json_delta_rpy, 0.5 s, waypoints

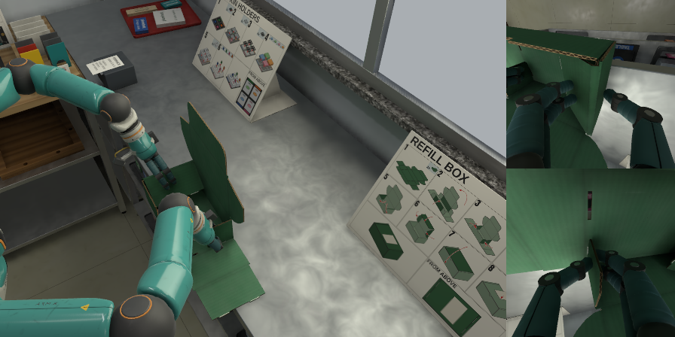R 594 -145 40, 40 16 -90, -2 99 17, 0, tips 0 -4 143, 12 10 147, -12 9 147. L 568 80 69, 26 -35 -90, 6 93 -35, 41, tips 0 28 145, 12 -32 147, -12 -28 147. Base. Camera 333 -738 948, 37 59 -72, 84 -54 0

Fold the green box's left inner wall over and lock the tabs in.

{"right": {"position": {"x": -1.3, "y": -2.2, "z": -8.9}, "rotation": {"roll": -0.5, "pitch": 1.0, "yaw": 0.0}, "thumb": {"thumb_x": 0.0, "thumb_y": 13.9, "thumb_z": -7.0}, "index": {"index_x": 0.0, "index_y": -14.9, "index_z": -7.1}, "middle": {"middle_x": 0.0, "middle_y": -16.0, "middle_z": -7.0}}, "left": {"position": {"x": 12.0, "y": 4.8, "z": -16.6}, "rotation": {"roll": 16.0, "pitch": -6.5, "yaw": 0.0}, "grip": 0.21, "thumb": {"thumb_x": 0.0, "thumb_y": -8.4, "thumb_z": -1.6}, "index": {"index_x": 0.0, "index_y": 9.6, "index_z": -1.6}, "middle": {"middle_x": 0.0, "middle_y": 6.8, "middle_z": -1.8}}, "base": {"forward": 0.0, "left": -0.3, "turn_left": 0.0}}
